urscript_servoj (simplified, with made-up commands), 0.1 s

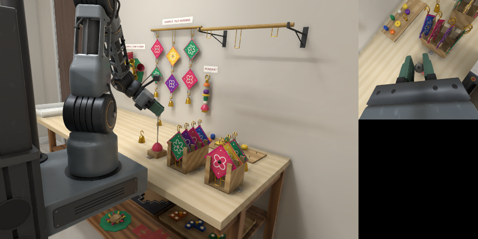R joints -40 4 138 111 -56 135, 394 93 201, 59 -52 -62, -68 -73 -3, 23. Torso joints 448. Base. Camera -228 -604 410, 71 66 -25, 69 -72 5
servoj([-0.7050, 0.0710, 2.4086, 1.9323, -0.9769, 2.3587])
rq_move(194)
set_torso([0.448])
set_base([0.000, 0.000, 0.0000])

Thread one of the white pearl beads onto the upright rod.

servoj([-0.7049, 0.1599, 2.4251, 1.8613, -0.9430, 2.4805])
rq_move(255)
set_base([0.000, 0.000, -0.0002])
